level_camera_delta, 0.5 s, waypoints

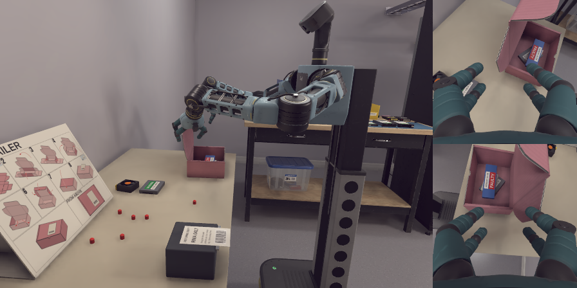R -60 259 1490, -10 75 -65, -99 -15 -2, 60, tips 19 -38 131, 19 38 131, -19 38 131, -19 -38 131. L -101 252 1100, -20 69 69, 93 -8 36, 63, tips 19 40 131, 19 -40 131, -19 -40 131, -19 39 131. Base. Camera 464, 1 25 97, 100 -3 0

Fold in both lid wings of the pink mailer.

R467493515484548476503t500499500i500502500m500501500r500498500 L500501500500500500501t500501500i500500500m500500500r500500500 B500500500
